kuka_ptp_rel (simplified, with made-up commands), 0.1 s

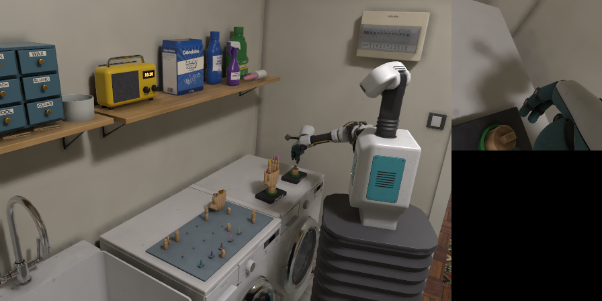R joints -21 79 67 51 -45 65, 297 -799 970, -3 -1 -100, 37 -93 0, 41, tips 15 19 124, 24 76 125, 6 75 125, -10 41 65, -21 39 59. Torso joints 430. Base. Camera 218 1227 1761, 22 -91 -35, -97 -25 3

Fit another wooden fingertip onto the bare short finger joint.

PTP_REL {A1 5.43, A2 -2.33, A3 -0.49, A4 -1.97, A5 -4.28, A6 -3.26}
GRIP(32.6)
SET_thumb({thumb_x 0.0, thumb_y -2.0, thumb_z 0.5})
SET_index({index_x 0.4, index_y -1.2, index_z 0.3})
SET_middle({middle_x 0.0, middle_y -1.1, middle_z 0.3})
SET_ring({ring_x 0.1, ring_y -0.2, ring_z 1.9})
